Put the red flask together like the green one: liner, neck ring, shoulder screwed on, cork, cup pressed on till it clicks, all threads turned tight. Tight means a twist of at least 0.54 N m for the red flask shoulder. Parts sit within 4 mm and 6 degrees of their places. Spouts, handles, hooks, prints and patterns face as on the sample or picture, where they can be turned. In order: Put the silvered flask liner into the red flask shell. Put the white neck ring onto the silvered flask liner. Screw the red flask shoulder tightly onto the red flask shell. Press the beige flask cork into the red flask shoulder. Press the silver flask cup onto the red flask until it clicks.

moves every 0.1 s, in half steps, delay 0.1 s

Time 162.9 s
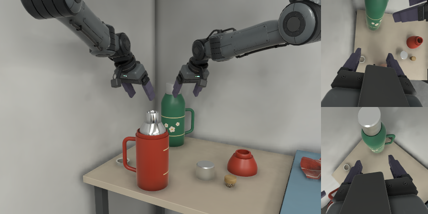C514 R524561529475582551592504539080e585496426 L484563503530583547584500446077e451484396

L461598495497480502500e516514523
L458596495497480502500
L459596496497480502500
L459594496495480503500
L462592497497482502500
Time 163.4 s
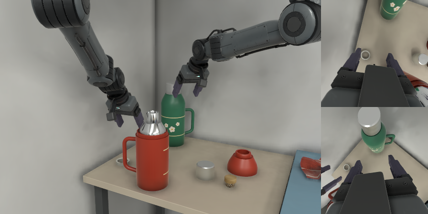C514 R524561529475582551592504539080e585497426 L472590502520585549593500462077e453489405

L464584497498488501500
L473566499498492501500
L484548501
L494532502
L497520502
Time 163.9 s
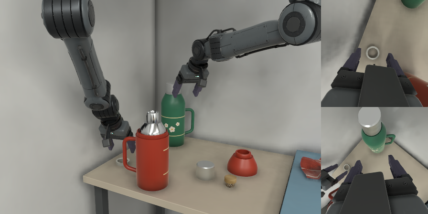C514 R524561529475582551592504539080e585496426 L465608502515586549596500470077e452494416

L498510501
hold
hold
L501512504498500501494
L503526508
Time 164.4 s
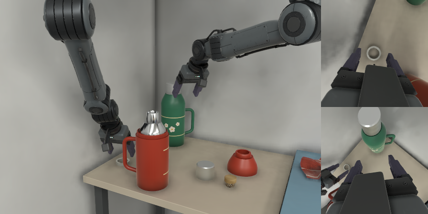C514 R524561529475582551592504539080e585496426 L465611503515586549596500470077e452494418

L504532509
L503530508
L503524508
L502516506499500498496
L501508502
